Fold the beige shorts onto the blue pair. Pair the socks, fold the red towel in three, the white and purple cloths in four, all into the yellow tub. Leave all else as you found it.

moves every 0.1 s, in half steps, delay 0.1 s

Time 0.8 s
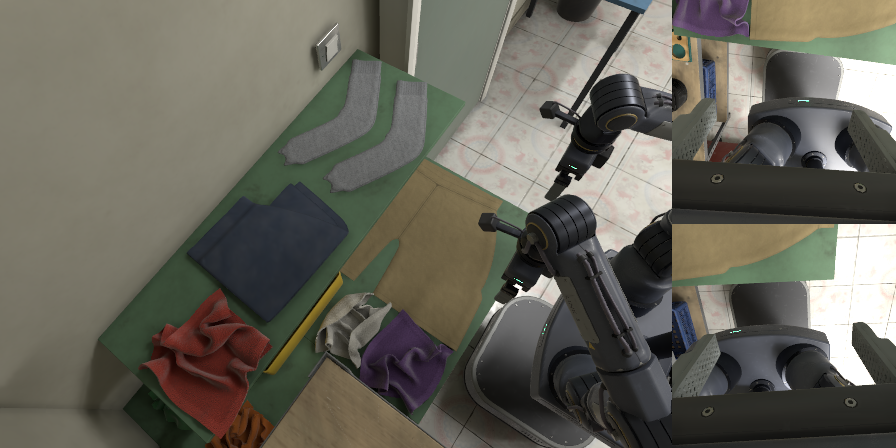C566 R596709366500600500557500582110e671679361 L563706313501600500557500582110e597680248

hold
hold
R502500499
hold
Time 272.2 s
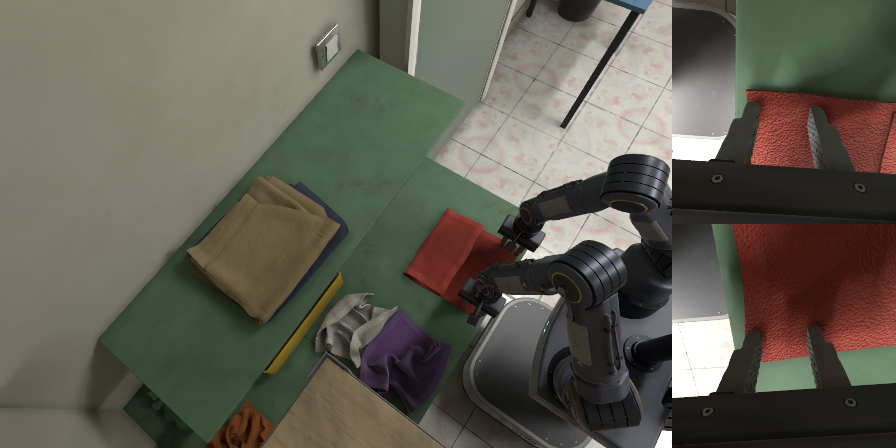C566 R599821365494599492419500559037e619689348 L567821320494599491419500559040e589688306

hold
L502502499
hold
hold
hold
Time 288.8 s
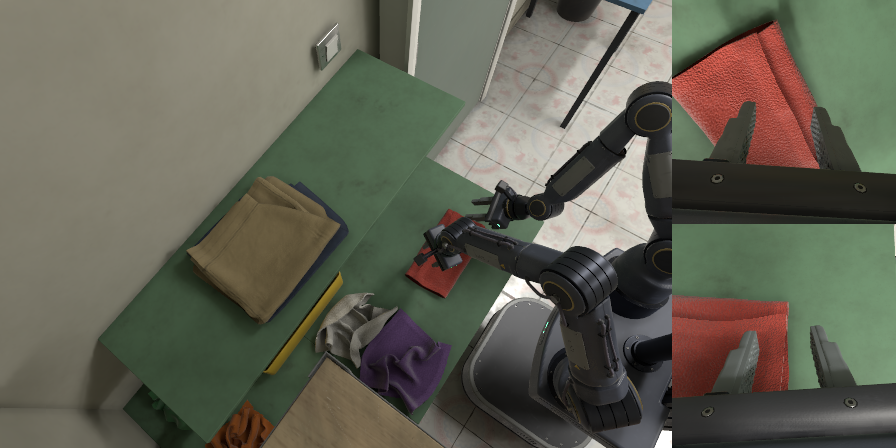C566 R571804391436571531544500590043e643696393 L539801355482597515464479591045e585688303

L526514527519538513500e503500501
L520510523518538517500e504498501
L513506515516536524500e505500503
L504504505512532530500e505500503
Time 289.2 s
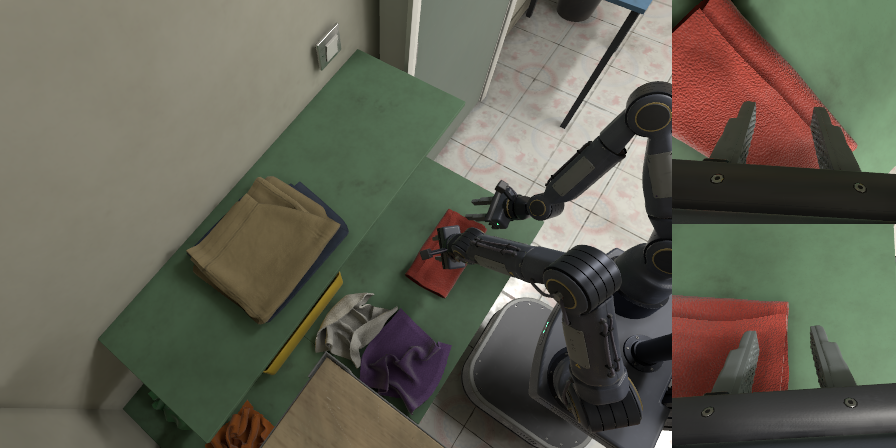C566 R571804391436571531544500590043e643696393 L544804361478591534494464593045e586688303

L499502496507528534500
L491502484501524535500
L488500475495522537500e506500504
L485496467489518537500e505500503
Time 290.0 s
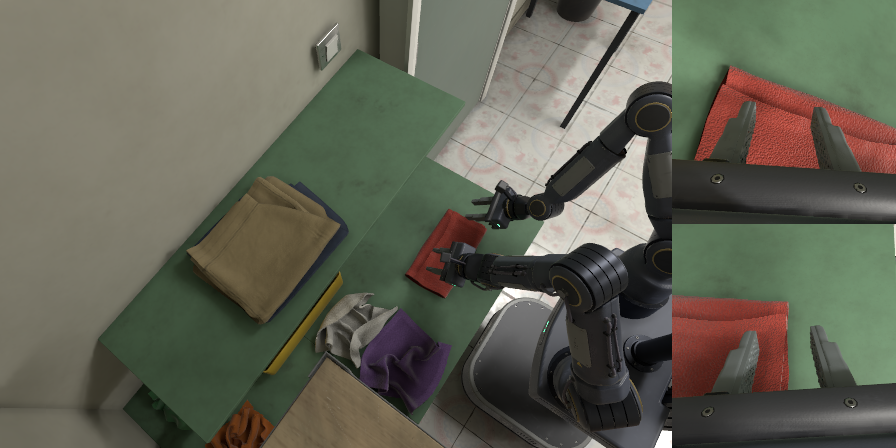C566 R571804391436571531544500590043e643696393 L539804351447576538539482590045e589687304

L489494461483504520500e505500503
L492496469486504515500e505500503
L495496478491502511500e503500503
L499498490496500506500e501502502
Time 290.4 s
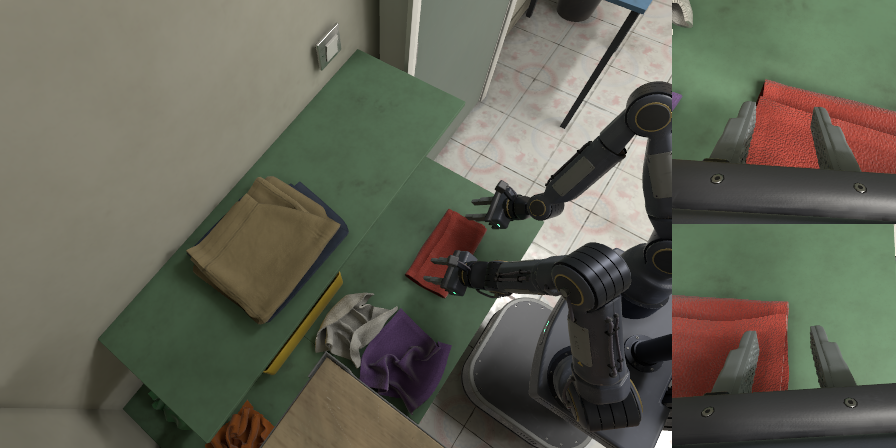C566 R571804391436571531544500590043e643696393 L537803344437571532544498590045e590687304

L501498496e501500502
hold
hold
hold
R495506491 L502508499
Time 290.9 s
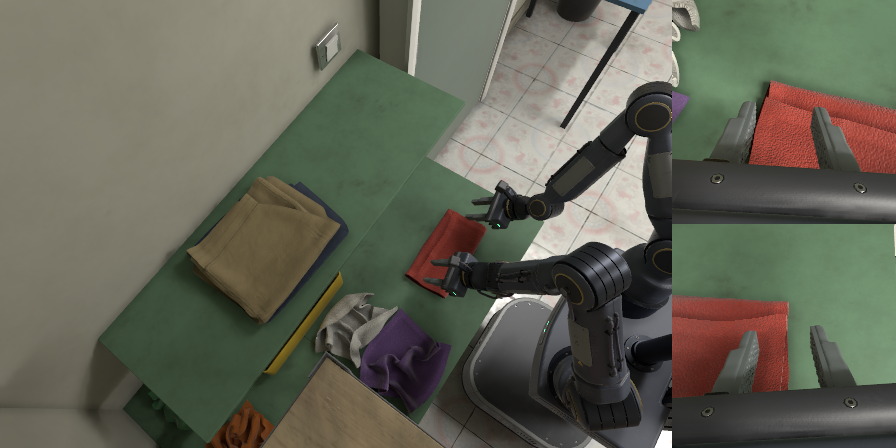C566 R571804391436571531544500590043e643696393 L537803343436571531543500590045e590687304

R491514484 L503518501
R484524478 L503526501
R482528472500500500503 L503532503
R482528472 L503532503
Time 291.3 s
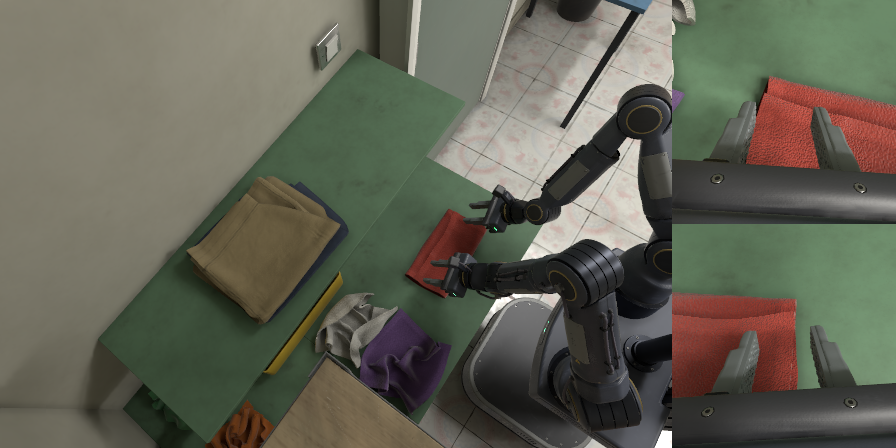C566 R569807388437571531544500590043e639699394 L537806344436571531543500590045e588690307

R486526477 L504530501
R491522484 L504526501
R496520489 L502522499
R498516494 L502518499
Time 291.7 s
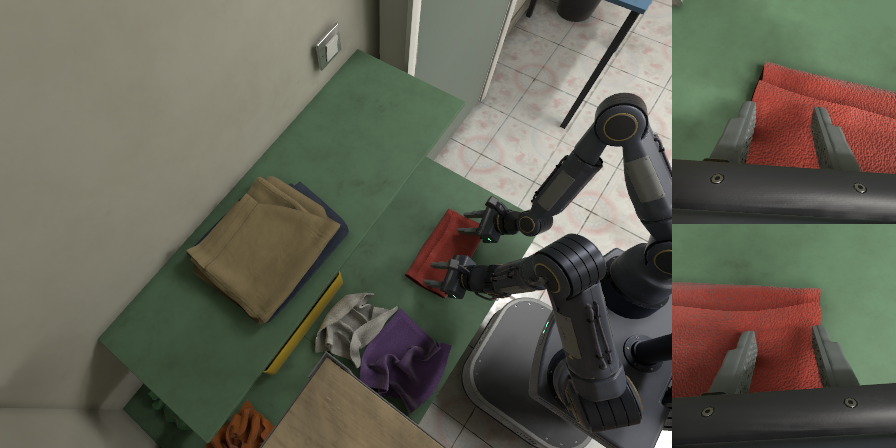C566 R566813384437571531544500590046e631705394 L538813345436571531543500590045e585695312

R499514498 L502516499
R502512499e498518513 L501512497
R502512499e498518513 L499510498
R502506499500500500497e497510505 L500506500
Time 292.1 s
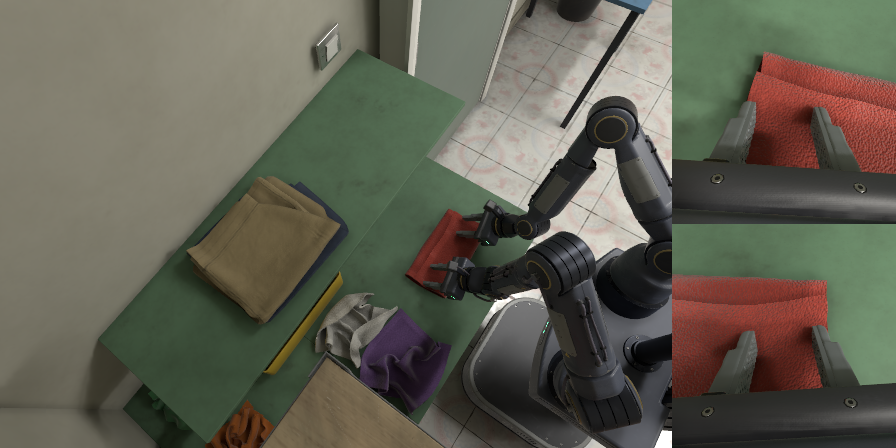C566 R565817383437571531544500590046e629708396 L538817345436571531543500590045e583698314

R502504499500500500509 L501504497
hold
hold
hold
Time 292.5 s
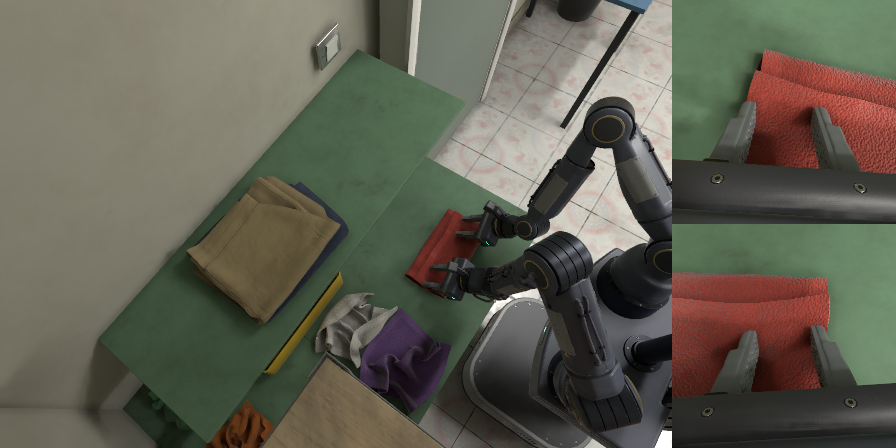C566 R565818383436571531544500590043e629710396 L538818345436571531543500590045e582699314

hold
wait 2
R502504499 L501504497
R502506499 L501506497
hold
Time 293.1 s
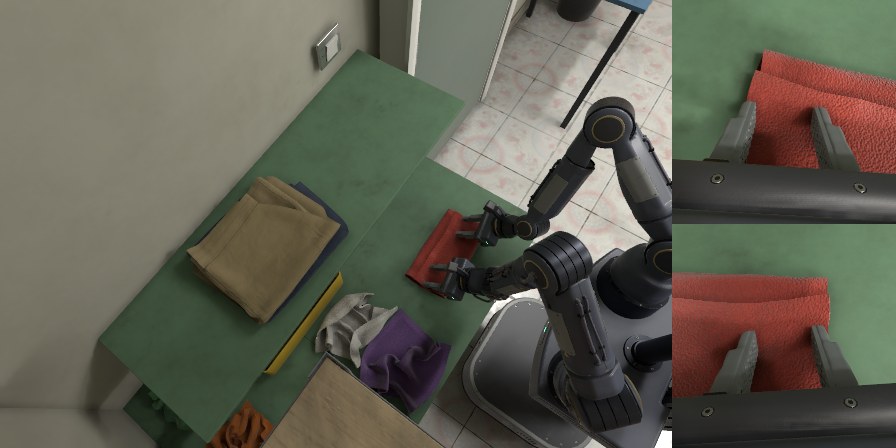C566 R565818383436570531544500590044e629710396 L538818345436570531543500590045e582699315

hold
R501504497499500498492 L502504499497502499490
R501504496499500498490 L503504501497502499490
R500504494500500500490 L503504503500500500490
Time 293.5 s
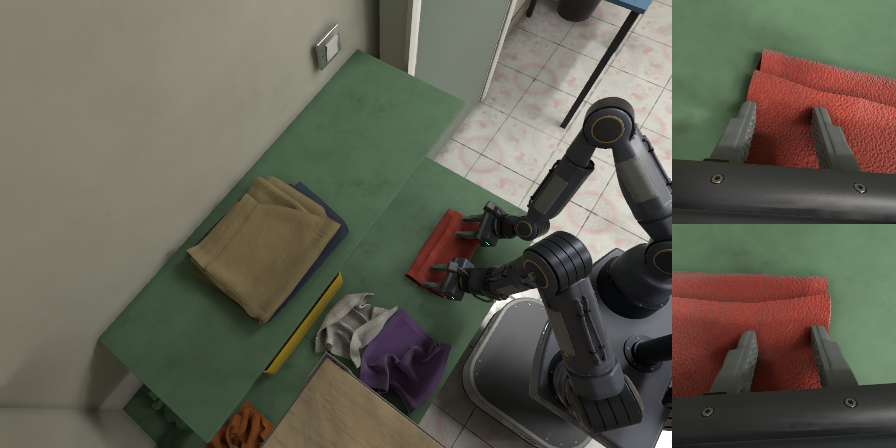C566 R565818383436570531544500590044e628710396 L538818345436571531544500590045e582700315

R498504492 L504504505
R500504494499500498490 L503504501499500498490
R500504494499500498490 L503502503499500498490
R499504492499500498490 L504502505499500498490
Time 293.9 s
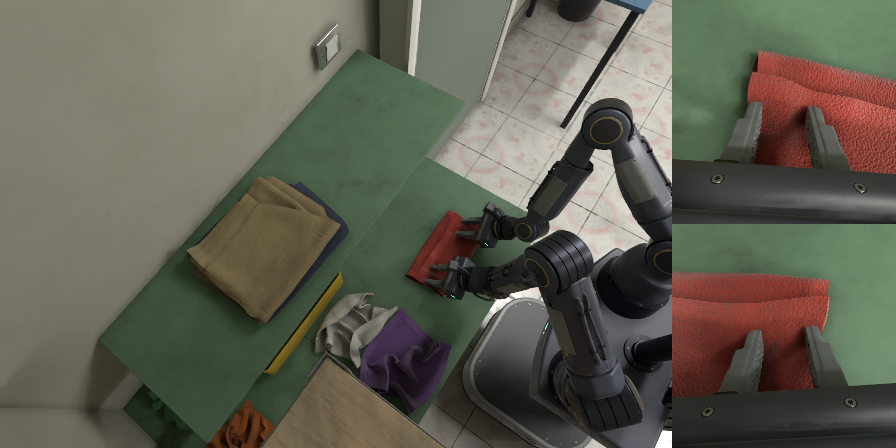C566 R565818382436570531544500590035e628710396 L538818346436570531544500590035e583700315

R499504492499500498490 L506504504
R499504492499500498490 L505504503500500500490
R499504492497500499490 L506504504500500500490
R500504494497500499496 L503504503499500498494
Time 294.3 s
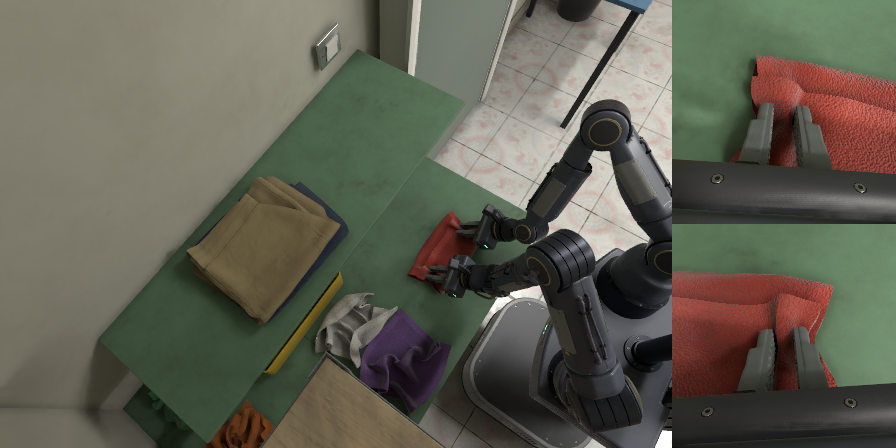C566 R564818381436570531544500590012e627710395 L539818347436570531544500590017e584700316

hold
hold
R501504497500500500494 L501502497499500498495
R501504497500500500494
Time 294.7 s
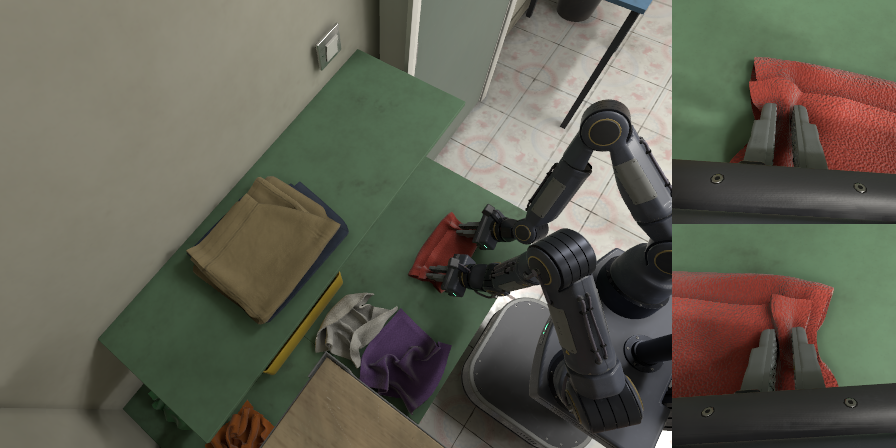C566 R564818381436570531544500590013e626710395 L539818347436570531543500590008e584700316

R501504497499500498494 L502504499
hold
hold
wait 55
R501500497 L501500497
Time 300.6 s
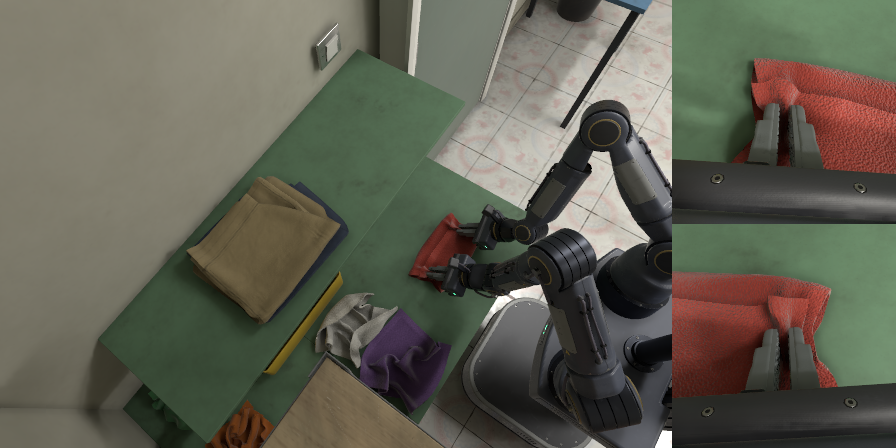C566 R564818381436570531544500590008e626710395 L539818348436571531543500590008e585700316

R501496497 L501494497
R501488497 L502486499500500500500
R501480497 L500480500
R499476498 L499476498
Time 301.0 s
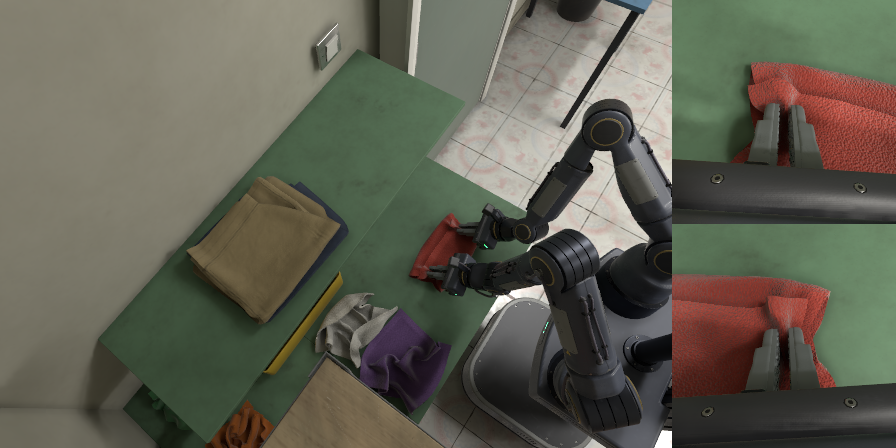C566 R564817381437571531544500590008e627709394 L539817348436571531543500590008e585699315

R499474498501500502500 L499474498501500502500
R500472500 L500470500
R500470500501500502500 L500470500
R498468501 L497468499501500502500
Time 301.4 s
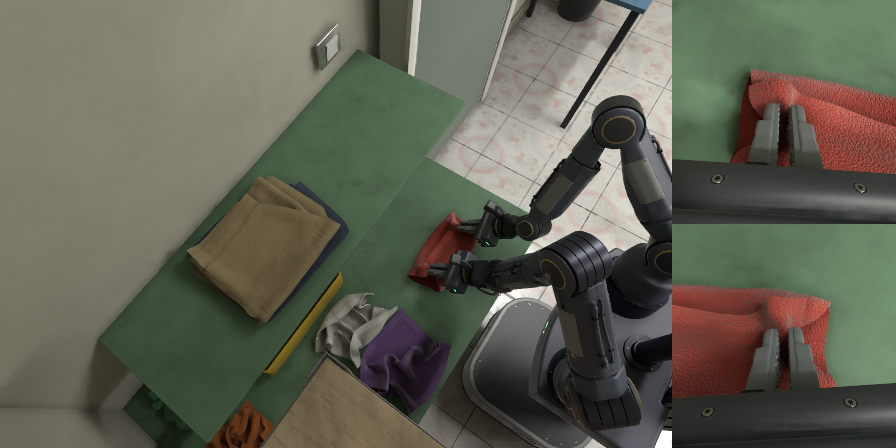C566 R564811381436570531544500590008e630704392 L539810348436570531544500590008e588695312

R498468501503500501500 L498470501
R496468501503500503500 L496466501501500504500
R494464502502500506500 L493464504504500505500
R493462504502500506500 L493462504504500505500
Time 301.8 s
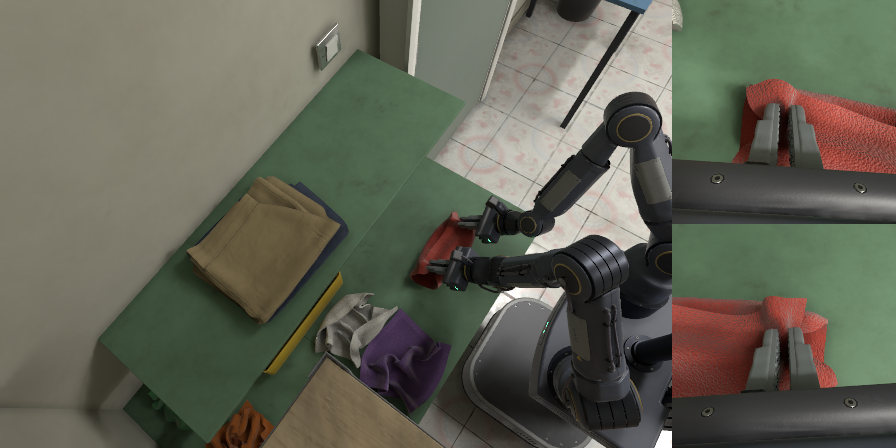C566 R563804381434568532544500590008e633699390 L538803348434569532544500590008e592690309

R492460507504500507500 L491460505502500508500
R488456508505500509500 L489456506503500510500
R488456508505500509500e522484497 L488456508505500509500
R486452509505500509500e524484496 L484452509506500511500
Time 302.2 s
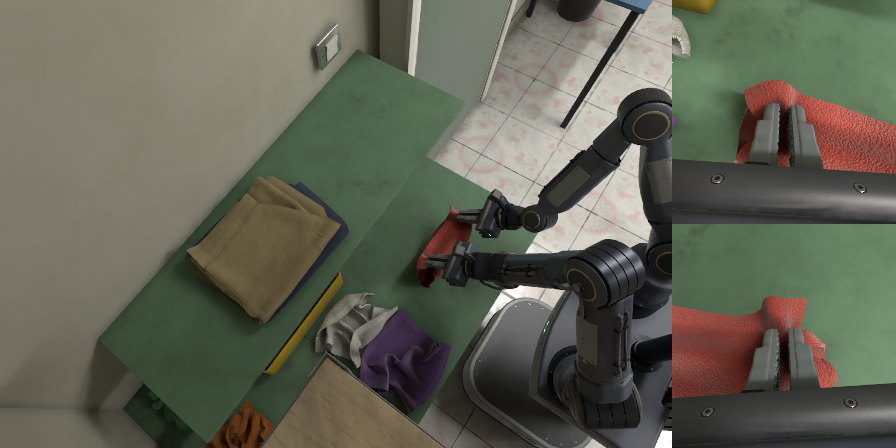C566 R560795383431564534544500590008e638694388 L536795350431564533544500590008e595686305

R486452509505500509500 L486454509506500511500
R488460508505500509500 L488460508505500509500
R493472504504500507500 L490470503502500506500
R496484501 L496484501501500504500
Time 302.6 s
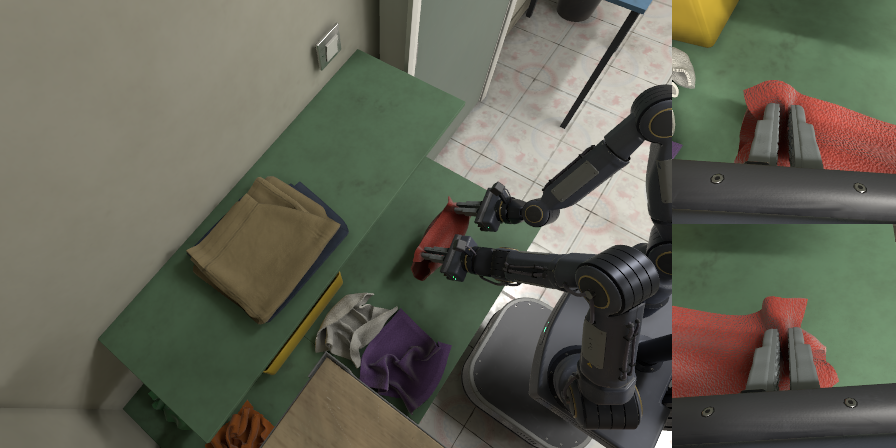C566 R558786385427558536544500590008e643690386 L532786352427558536544500590008e597683301

hold
hold
hold
hold
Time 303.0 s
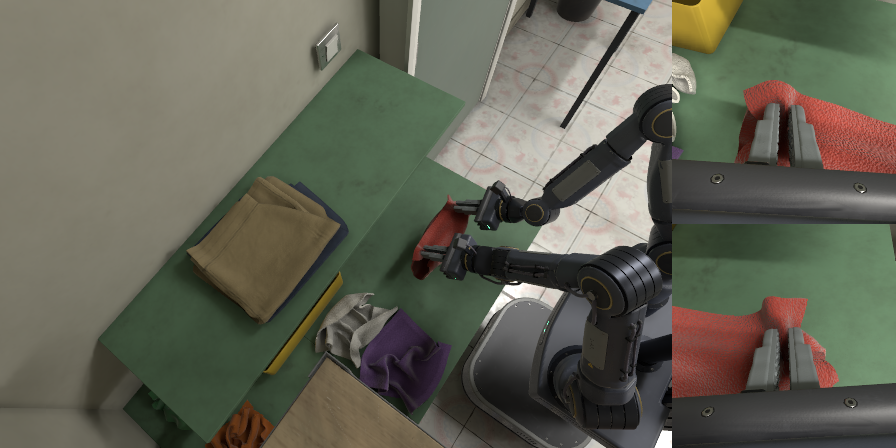C566 R557785385426557536544500590008e643690386 L532785352426557536544500590008e598683301

hold
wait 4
B503503503
B512511510
L497500497 B523521520
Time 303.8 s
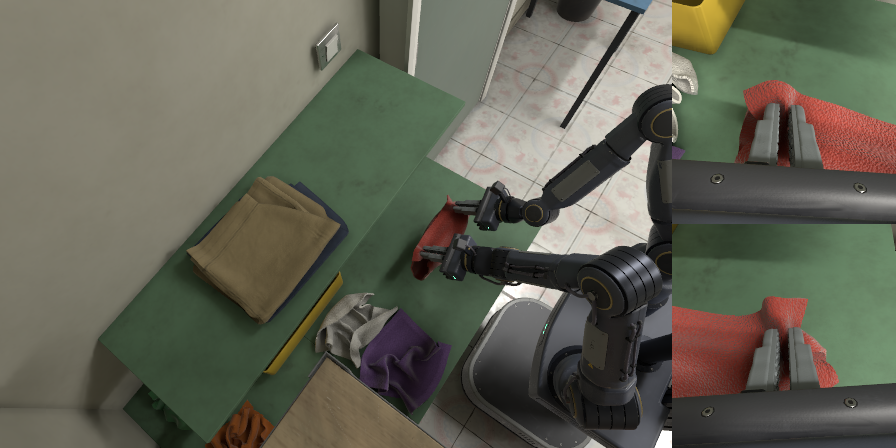C566 R556785385426557535543500590008e642690386 L531785351426557535543500590008e597683300

B533530528
B537535533
B537536533
B533531529
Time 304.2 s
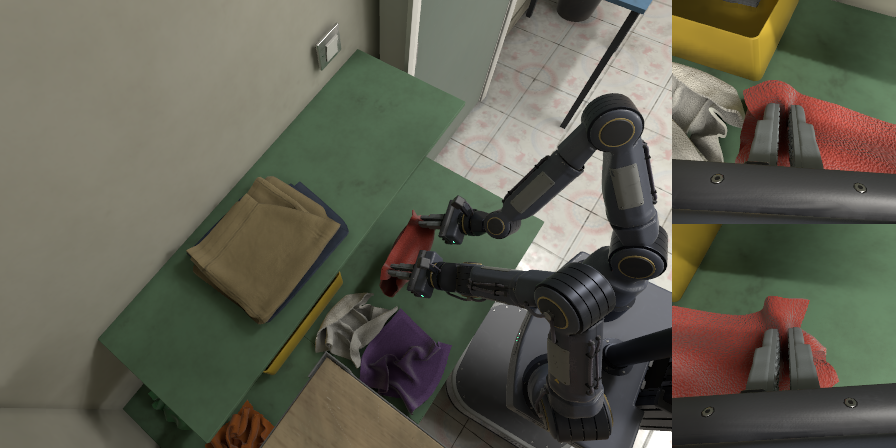C566 R528785373424558529535500594008e618690382 L506785338423558529535500594008e579683294

B525523522
B513511512
hold
hold
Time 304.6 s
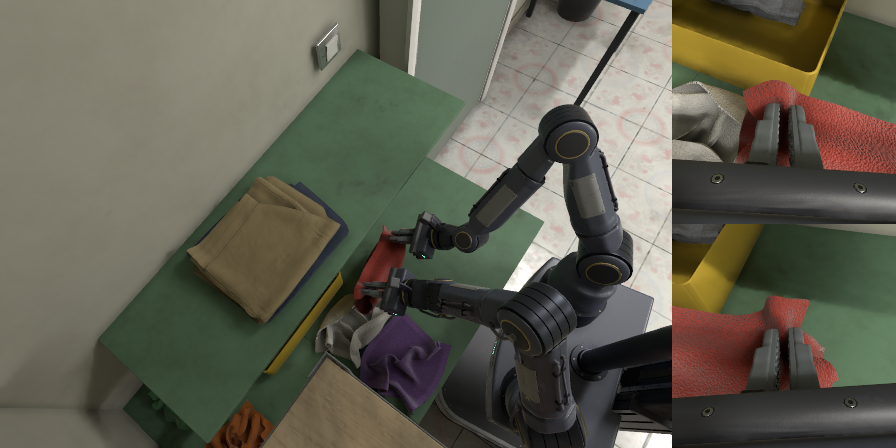C566 R512785364422558525530499595008e597690378 L492785328422558525530500595008e565682286

hold
hold
hold
hold
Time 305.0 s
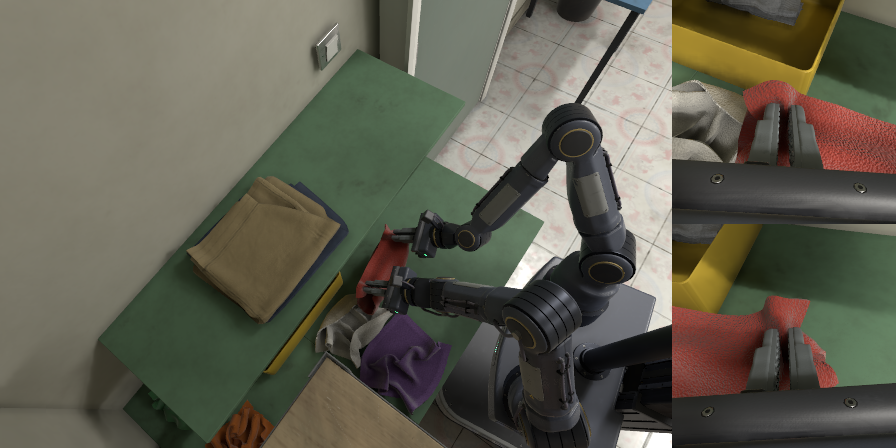C566 R513785365422557525530500595008e598690378 L493785328422557525530500595008e565683287

hold
hold
hold
hold
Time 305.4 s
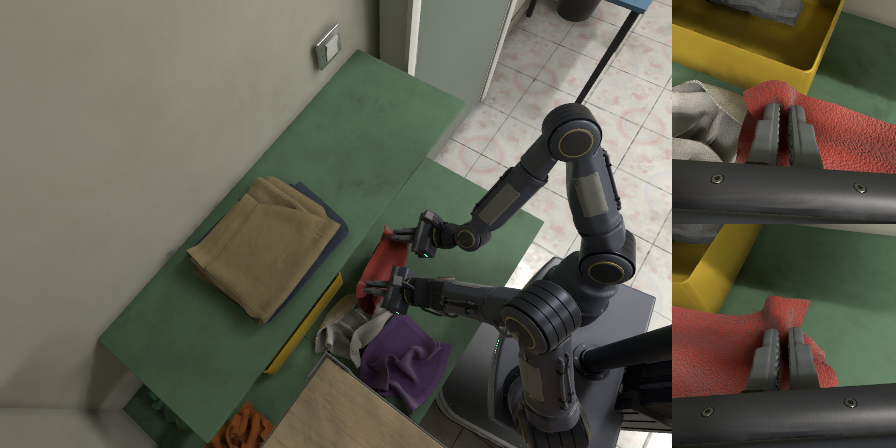C566 R513785365422557525531500595008e598690378 L493785328422557525530500595008e565683287

hold
hold
hold
hold
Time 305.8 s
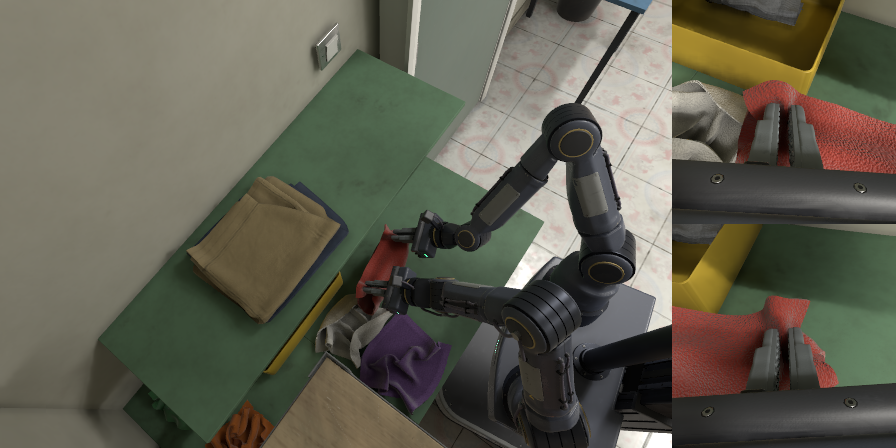C566 R513785365422557525531500595008e598690378 L493785328422557525530500595008e565683287

hold
hold
hold
hold
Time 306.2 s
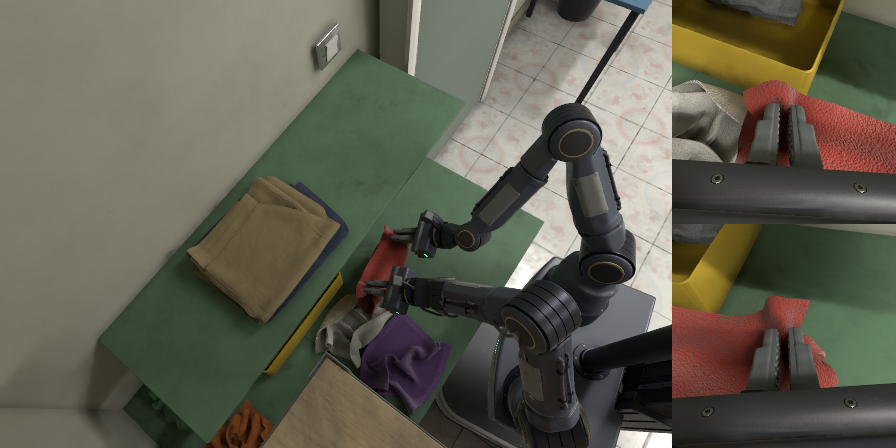C566 R513785365422557525531500595008e598690378 L493785328422557525530500595008e565683287

hold
hold
hold
hold
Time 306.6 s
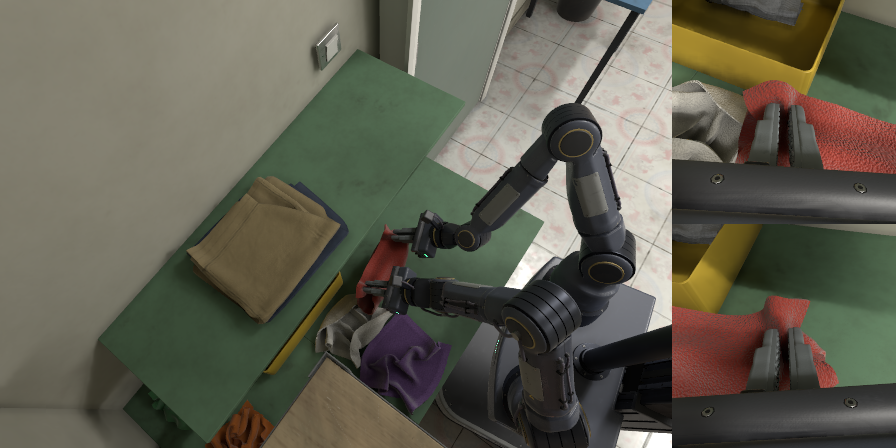C566 R513785365422557525531500595008e598690378 L493785328422557525530500595008e565683287

hold
hold
hold
hold
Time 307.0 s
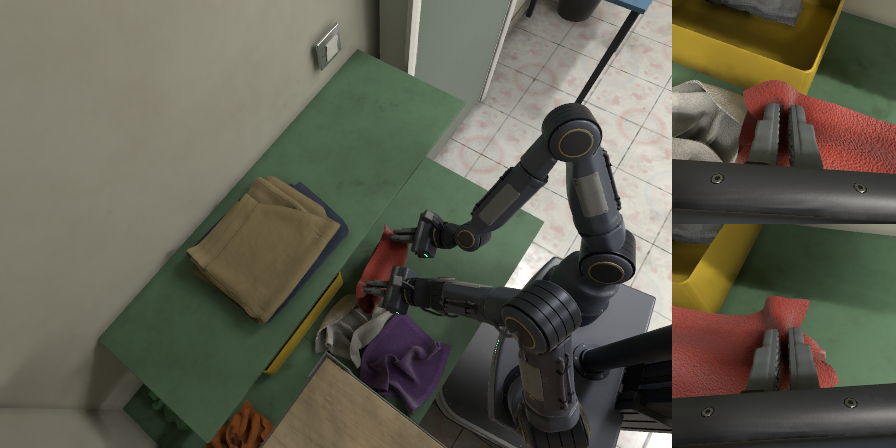C566 R513785365422557525531500595008e598690378 L493785328422557525530500595008e565683287

hold
hold
hold
hold
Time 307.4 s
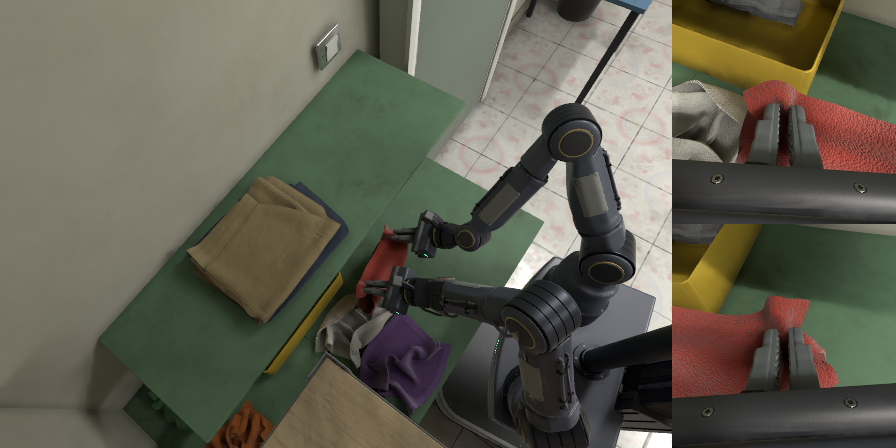C566 R513785365422557525531500595008e598690378 L493785328422557525530500595008e565683287

R491492492502498506500 L489492493502500506500
R479482488504498511500 L477484488504500511500
R465474482505496515500 L465476482505498515500
R455470477506494519500 L455470477506498519500
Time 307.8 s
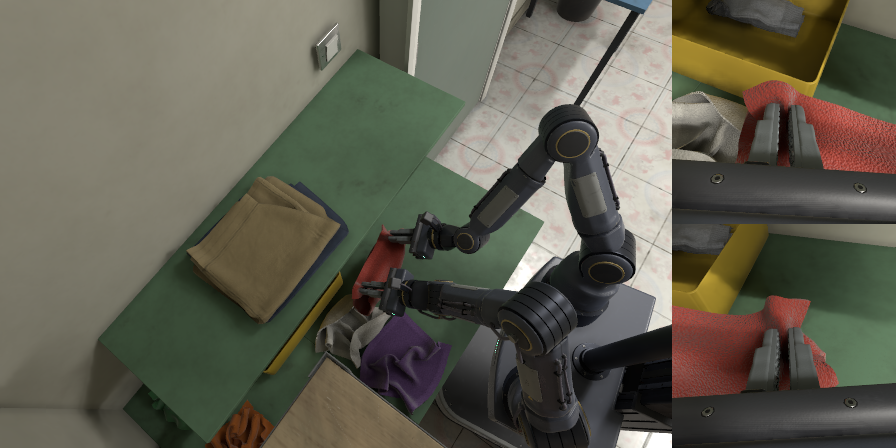C566 R509783363419553525530500596008e596690378 L489783327419553526530500595008e564683286

R451470474507496521500 L448470477507498521500
R450472474507496521500 L448474477506498519500
R448474475504496520500 L448476475506498517500
R450478476503496516500 L448480475506498517500
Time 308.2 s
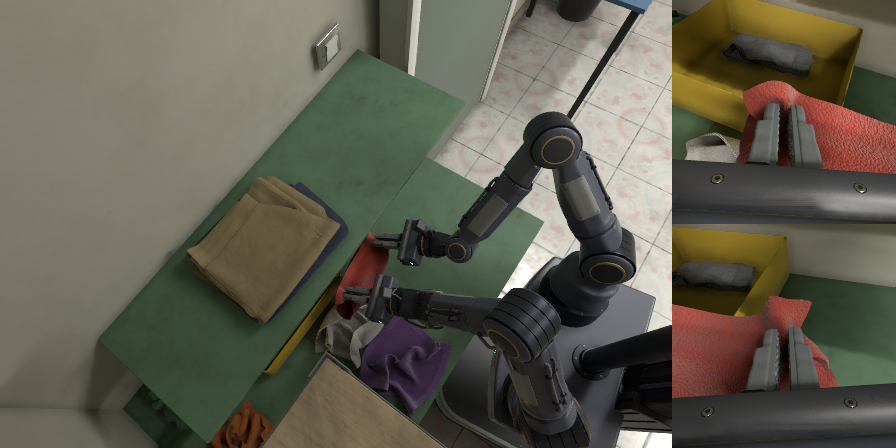C566 R498777358411539525526500596008e590694377 L478777322412540527529500596008e558684284

R450482476505498515500 L446482476505498515500
R450484476505498515500 L446484478505500515500
R446484476505498515500 L446484476505500515500
R446486476504498513500 L446486476502498514500
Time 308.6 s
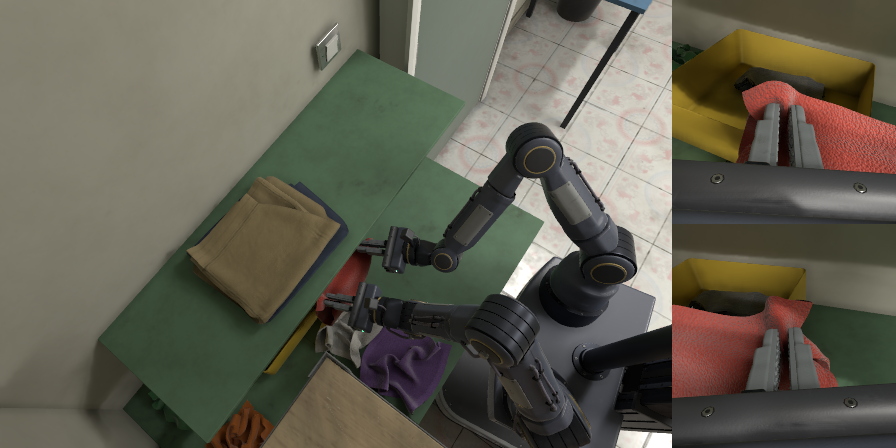C566 R487773353407528524525500597008e582699374 L466774317408528528529500596008e550686282

R448488477504498511500 L444488478502498512500
R447490479501500510500e467530488 L445490480503498510500
R448492481501500508500e469530489 L446494482502498506500
R446496484501498504500 L446494484501498504500
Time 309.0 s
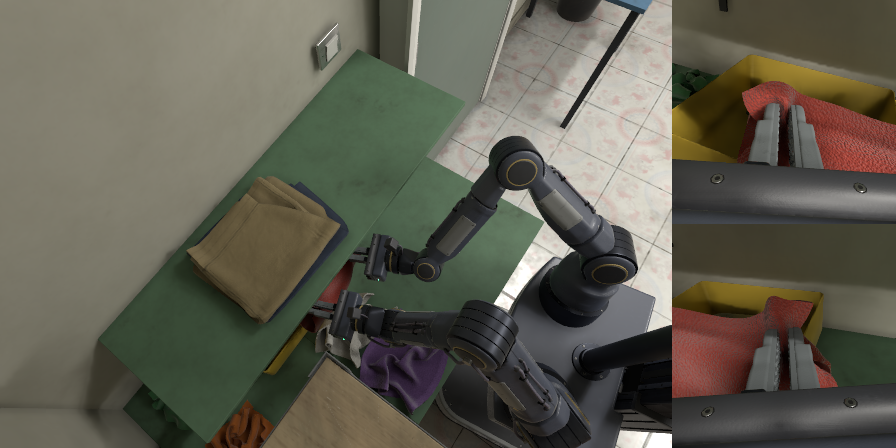C566 R475772348405520524525500597008e575704371 L454772313406521527528500596008e543690281

R447496486 L445496486
R448498488 L446498488
R449500491500498500500 L445500493
R445500493 L444500495500498500500
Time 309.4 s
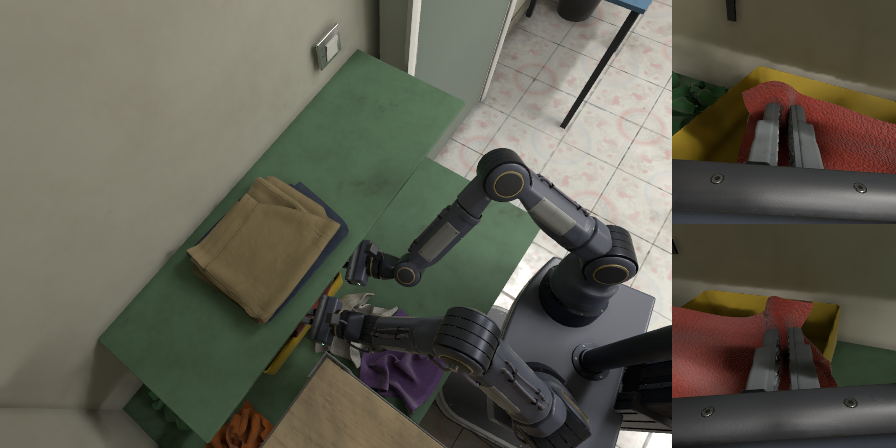C566 R463771346405519524524500597008e569709367 L441771310406519527527500596008e538694280

R444500495500498500500 L442498496
R447500498499498498500 L444500497499498498500
R458500499 L456500500
R470500499 L468500500
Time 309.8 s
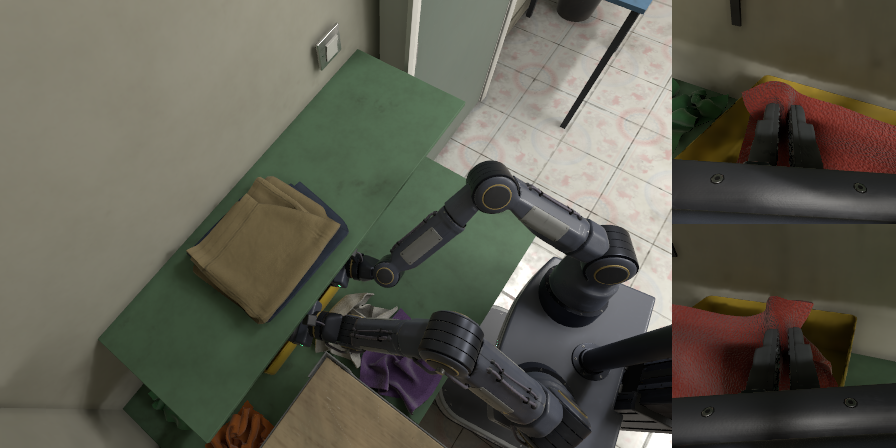C566 R450772345405520522523500597008e564714363 L428772310405520526526500597008e532698279

R487498500 L487500498
R498498501 L498498501
hold
hold
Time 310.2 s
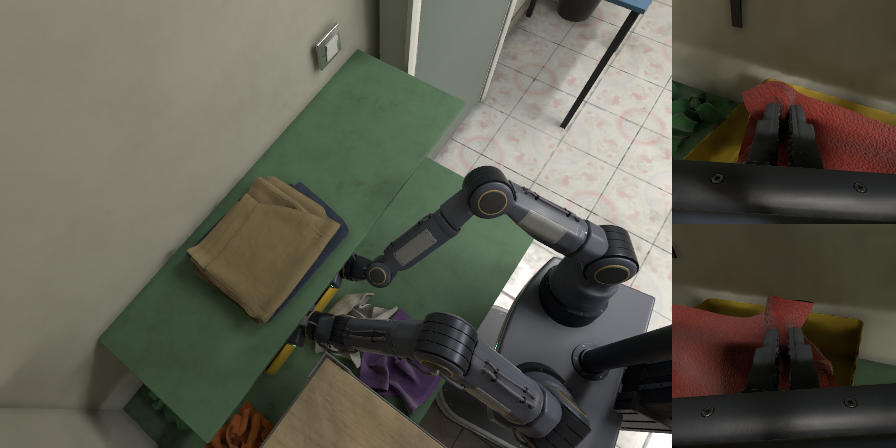C566 R447772345405520522523500597008e562717361 L425772310406521526526500597008e530700279

hold
hold
hold
R503496501 L504496501
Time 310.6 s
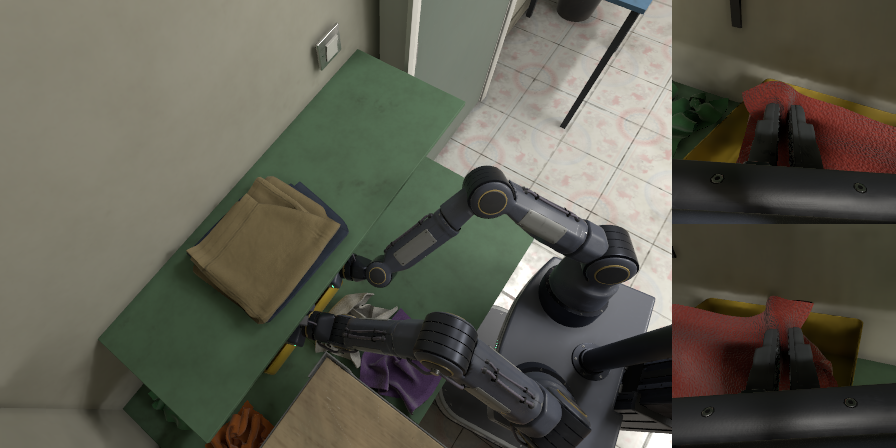C566 R447772345405520522523500597008e562717361 L425772310406521526526500597008e530700279

hold
L502496499
hold
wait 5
R494500500499500498500 L494500500499500498500
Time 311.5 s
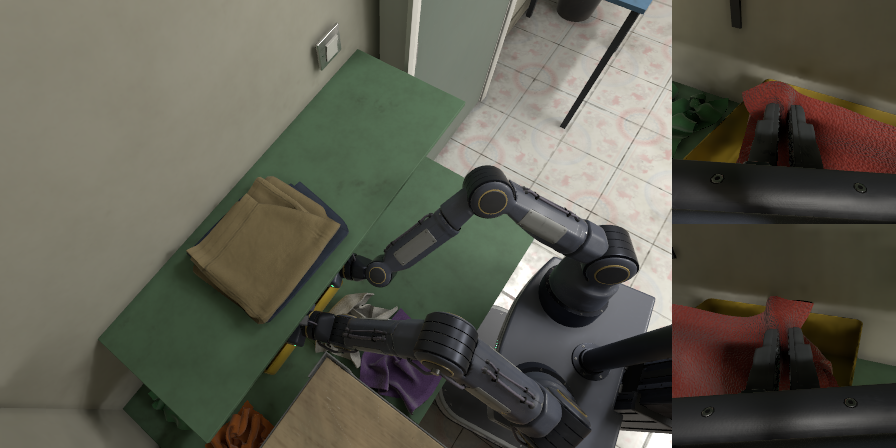C566 R447772345405520522523500597008e562717361 L425772310406521526526500597008e530700279

R485502501 L484502501
R475508500499500496500 L473508500499500496500
R468512500498500492500 L466512500498500492500
R470514499497500490500 L468516500497500490500
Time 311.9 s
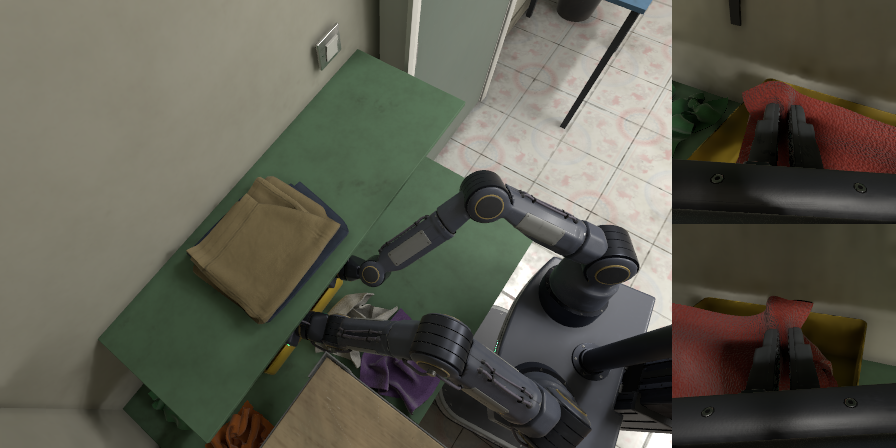C566 R443774345405523522523500597008e560719359 L420774310406523526526500596008e528702279

R479518499499502490500 L475518500497502490500
R487522498498502488500 L483520499496502489500
R492526496498500486500e490518489 L489524499498500486500
R497530499497502484500e491518490 L496530499497502484500
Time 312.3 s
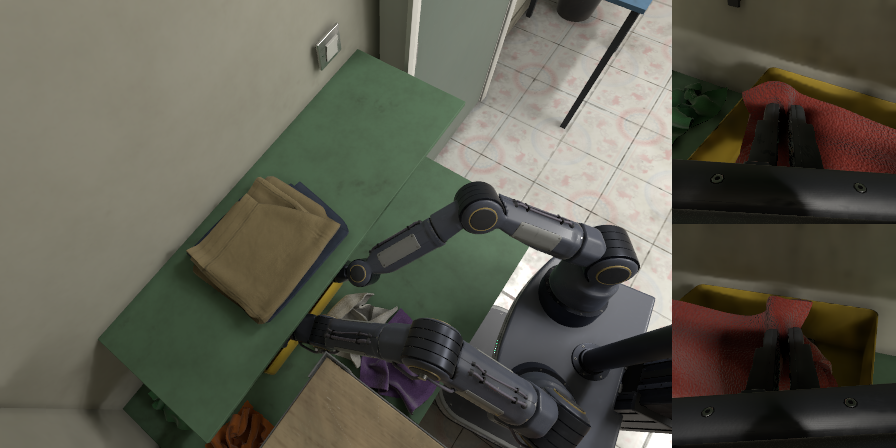C566 R437778345408532523524500597008e557722354 L415778310409532526527500596008e524706278

R499536498494502481500 L497536497494502483500
R501540496493502479500 L498540494493502479500
R501542497495500478500 L500540500493502479500
R503542497495500478500 L501540497493500479500
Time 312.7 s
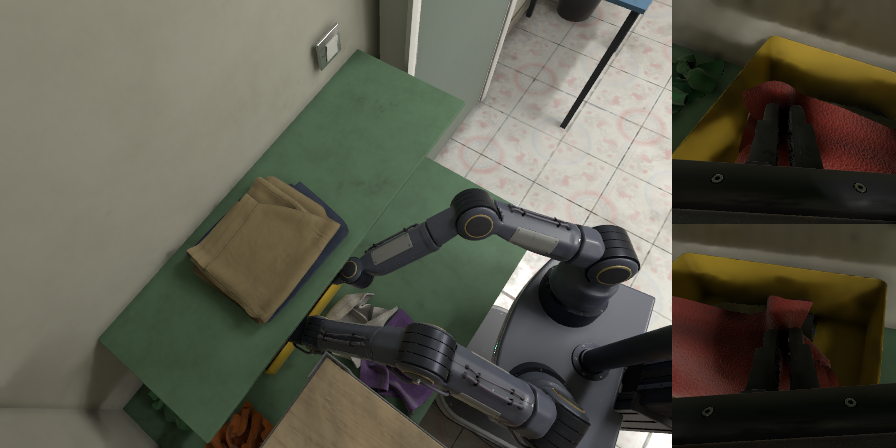C566 R437787344414546523526500597008e556726352 L414787309415545526529500596008e522709276

R504540499494502481500 L502540499493500479500
R506540498494502481500 L502538499494502481500
R504538501496502480500 L504538499494502481500
R504536501496500480500 L503536497494500481500
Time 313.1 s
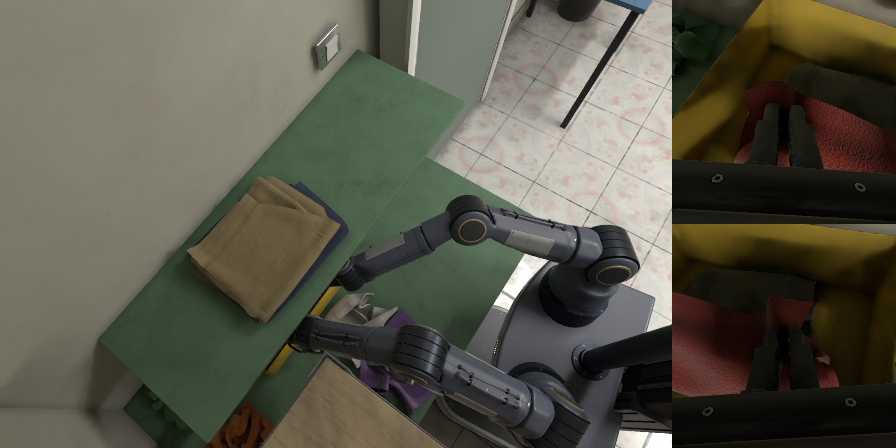C566 R437795343421557522527500596008e553732351 L414795309422558524530500595008e519713276

R504538501496500480500 L504536501494502481500
R504530501495502485500 L504528501495502485500
R506520498497500490500 L504520499497500490500
R506508500498500494500
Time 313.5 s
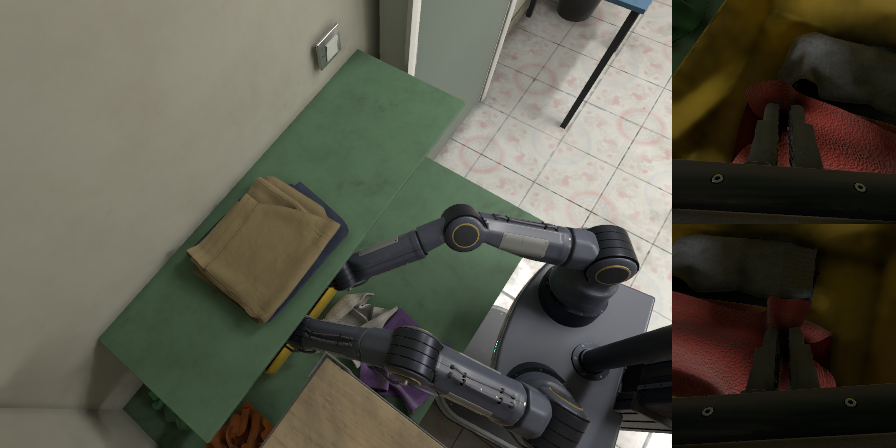C566 R437803343430569520528500596008e551741351 L414803309431569522531500595008e517717276

hold
L502496499500500500500
hold
hold
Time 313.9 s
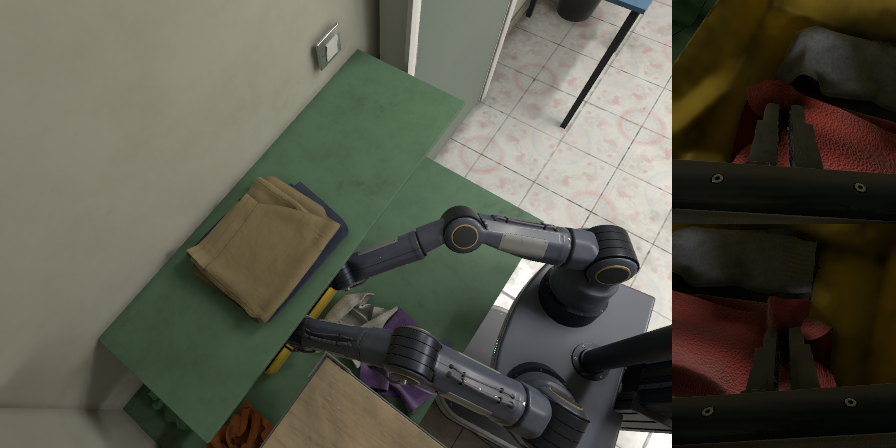C566 R437804343432570520528500596008e551742350 L414804309432570522531500595008e516718277

hold
R503498501500500500518 L503498501500500500517
hold
hold
hold
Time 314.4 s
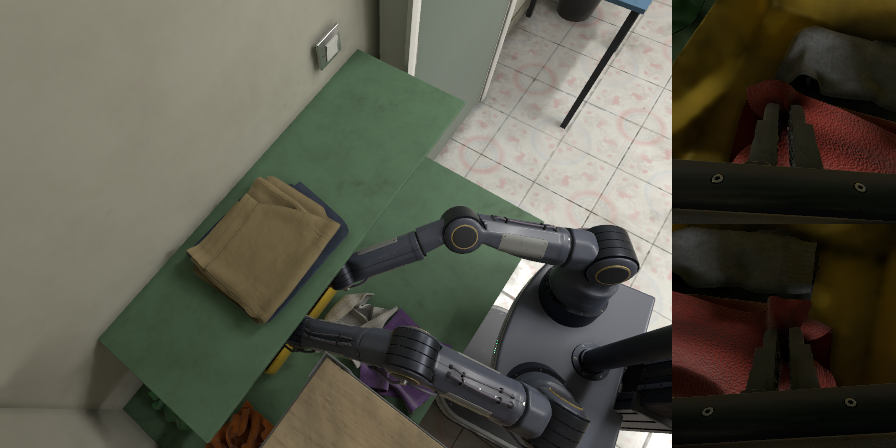C566 R437804344432570520528500596014e551742350 L414804309432570522531500595008e516718277

hold
hold
R504498499501500502525 L502496499500500500525
hold
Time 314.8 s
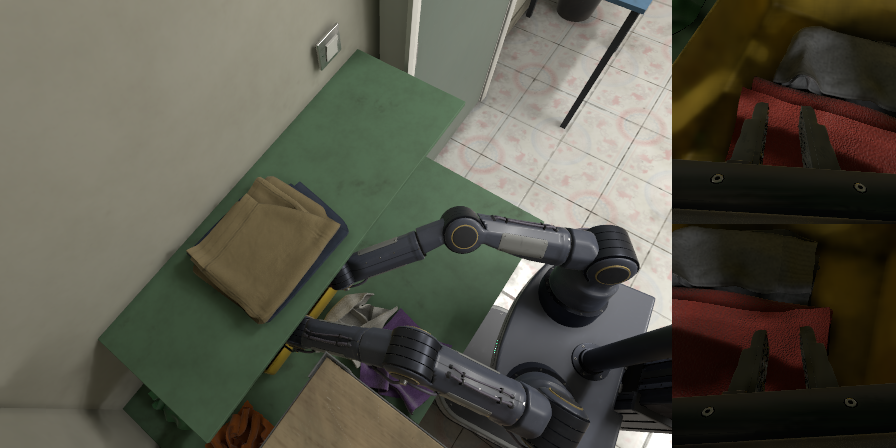C566 R437804344432570520528500596033e551742350 L414804309432570522531500595032e516718277

hold
R503496501500500500500 L504498501
hold
R504498501
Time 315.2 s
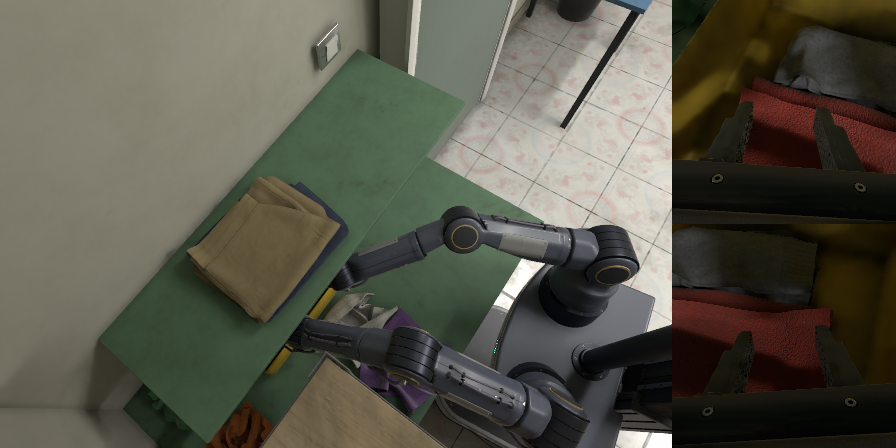C566 R437804343431570520528500596051e551742350 L414804309432570522531500595050e516718276

hold
hold
R503480501502500508500 L501480502502500508500
R503460501505498515500 L503462501506500517500
R506442500506498523500 L507444502506498523500
